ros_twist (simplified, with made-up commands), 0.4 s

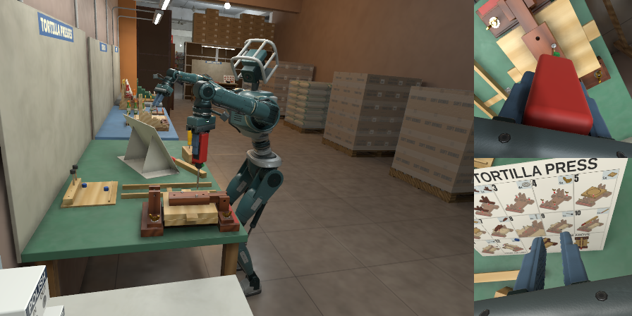R 559 -211 1138, 48 30 -82, 53 -85 0, 18. L 432 610 1092, 2 -1 -100, 72 70 1, 42. Base. Camera 616 1653 1387, -29 -91 -29, -96 27 8

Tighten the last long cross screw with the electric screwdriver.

right_twist: {linear: {x: 0.000, y: 0.000, z: 0.000}, angular: {x: 0.00, y: 0.00, z: 0.00}}
right_gripper: {position: 0.018}
left_twist: {linear: {x: 0.001, y: 0.004, z: -0.039}, angular: {x: 0.00, y: 0.00, z: -0.02}}
left_gripper: {position: 0.032}
cmd_vel: {linear: {x: 0.000, y: 0.000}, angular: {z: 0.000}}
